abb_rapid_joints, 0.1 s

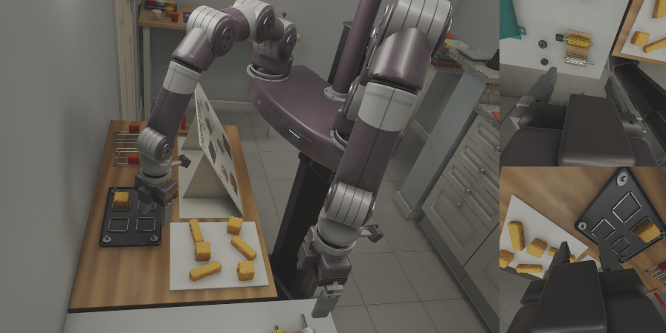R joints -24 62 14 73 -1 31 -3, 491 -2 101, -1 -1 -100, 45 -89 0, 54. L joints 37 24 28 104 0 25 -61, 344 405 226, -1 0 -100, -40 -92 1, 94. Torso joints 891. Base. Camera 753 642 822, -51 -61 -61, -83 54 15
T_ROB_R: MoveAbsJ [-23.5,62.4,14.1,73.0,-0.5,31.1,-2.6], vmax, fine, tool0;
T_ROB_R: g_MoveTo 54.0;
T_ROB_L: MoveAbsJ [37.2,23.8,27.5,103.7,-0.3,25.3,-60.6], vmax, fine, tool0;
T_ROB_L: g_MoveTo 94.0;
Set_torso [890.8];
Set_base [0.0,0.0,0.0];

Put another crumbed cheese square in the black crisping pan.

T_ROB_R: MoveAbsJ [-27.0,62.4,14.2,72.8,0.1,30.7,-8.8], vmax, fine, tool0;
T_ROB_L: MoveAbsJ [37.2,23.8,27.5,103.7,-0.2,25.3,-60.7], vmax, fine, tool0;
Set_base [0.0,0.1,0.0];
